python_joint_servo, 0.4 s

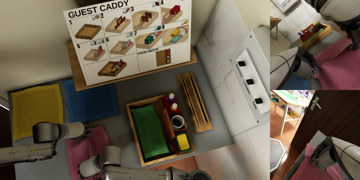R joints 55 25 -67 115 76 -64 -24, 425 113 906, -1 3 -100, -41 91 4, 0, tips 18 47 131, 24 63 135, 6 61 134, -11 58 132. L joints 81 66 -109 116 70 -15 10, 581 182 906, 1 -2 -100, -40 91 -2, 0, tips 19 -49 131, 25 -64 135, 7 -64 135, -11 -60 132. Torso joints 774. Base. Camera 415 -76 2083, 34 3 -94, 11 -99 1
right.servo_j([0.960, 0.438, -1.168, 2.013, 1.328, -1.123, -0.411])
right.gripper.move(0.000)
right.move_thumb(0.018, 0.047, 0.131)
right.move_index(0.024, 0.063, 0.135)
right.move_middle(0.006, 0.061, 0.134)
right.move_ring(-0.011, 0.058, 0.132)
left.servo_j([1.407, 1.146, -1.910, 2.030, 1.225, -0.265, 0.171])
left.gripper.move(0.000)
left.move_thumb(0.019, -0.049, 0.131)
left.move_index(0.025, -0.064, 0.135)
left.move_middle(0.007, -0.064, 0.135)
left.move_ring(-0.011, -0.060, 0.132)
torso.move(0.774)
base.move(0.000, 0.000, 0.000)

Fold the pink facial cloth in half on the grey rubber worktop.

right.servo_j([1.024, 0.462, -1.106, 2.067, 1.393, -1.167, -0.345])
right.move_thumb(0.020, 0.067, 0.122)
right.move_index(0.022, 0.047, 0.129)
right.move_middle(0.006, 0.054, 0.131)
left.servo_j([1.562, 1.174, -1.958, 2.079, 1.405, -0.285, 0.097])
left.move_thumb(0.020, -0.068, 0.122)
left.move_index(0.023, -0.048, 0.129)
left.move_middle(0.006, -0.055, 0.132)
left.move_ring(-0.011, -0.059, 0.132)
torso.move(0.773)
base.move(0.000, 0.000, -0.001)
